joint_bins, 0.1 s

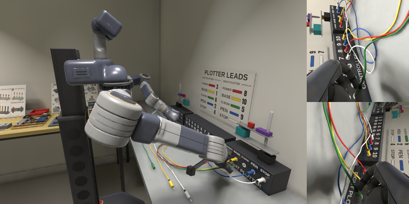R joints 92 93 -117 94 -24 29 41, 472 -407 71, 66 -17 -73, 25 97 -1, 1, tips 17 35 106, 18 58 108, 7 45 63, -10 44 55, -22 42 51. L joints 30 85 -113 116 18 -57 30, 471 26 73, 63 24 -74, -33 94 3, 1, tips 19 -35 107, 19 -57 108, 6 -46 62, -10 -44 55, -22 -42 50. Torso joints 526. Base. Camera 41 -814 486, 29 92 -27, 95 -30 -1

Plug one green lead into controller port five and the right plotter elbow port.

124 127 129 121 128 136 126 0 128 128 128 128 128 128 128 128 128 128 128 128 128 128 128 127 129 128 123 131 139 124 1 128 128 128 128 128 128 128 128 128 128 128 128 128 128 128 128 128 128 128
